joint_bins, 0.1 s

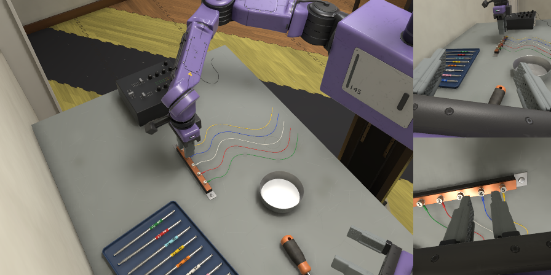R joints 101 60 73 97 64 99 18, 523 -310 68, 0 0 -100, -20 -98 0, 26. L joints 129 71 30 108 38 -57 56, 499 186 195, 23 -97 -7, -92 -20 -35, 94. Torso joints 682. Base. Camera 917 249 991, -40 -47 -79, -74 67 -3

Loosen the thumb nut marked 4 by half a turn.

126 128 127 127 128 125 129 71 128 128 128 128 128 128 128 255 128 128 128 128
